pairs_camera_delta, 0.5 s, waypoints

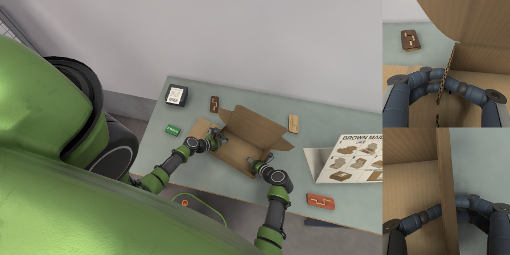R 356 193 927, 26 5 96, 84 48 -25, 11, tips 0 -13 127, 12 16 129, -12 16 128. L 164 26 972, 50 -44 75, 83 49 -27, 0, tips 0 4 126, 12 -8 132, -12 -11 130. Base. Camera 926, 0 -47 -89

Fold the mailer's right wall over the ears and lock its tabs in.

R: position x=+1 y=+1 z=+3 rotation rx=+7.1 ry=+3.7 rz=-2.0 grip=-11 thumb thumb_x=+0 thumb_y=+16 thumb_z=-10 index index_x=+0 index_y=-13 index_z=-6 middle middle_x=+0 middle_y=-13 middle_z=-5 | L: position x=+0 y=+4 z=+8 rotation rx=+0.6 ry=+2.0 rz=-1.6 thumb thumb_x=+0 thumb_y=-15 thumb_z=-11 index index_x=+0 index_y=+15 index_z=-11 middle middle_x=+0 middle_y=+16 middle_z=-9 | base forward=+0 left=+0 turn_left=+0.0
